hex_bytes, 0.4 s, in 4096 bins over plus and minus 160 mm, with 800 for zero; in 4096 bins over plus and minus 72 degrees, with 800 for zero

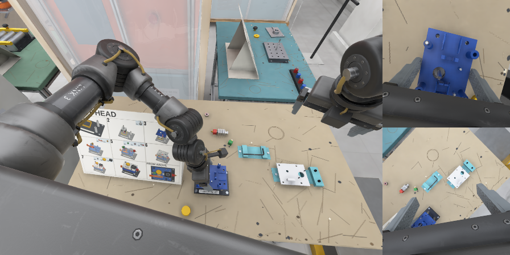R 307 315 242, 31 91 28, 80 -8 -60, 110. L 68 632 221, 36 93 -2, -6 0 -100, 90. Base. Head 14 55. Camera 1575, 0 82 57, 100 0 0

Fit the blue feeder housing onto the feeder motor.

80080080080080080000D7DE80C83B800800800469800800800800800
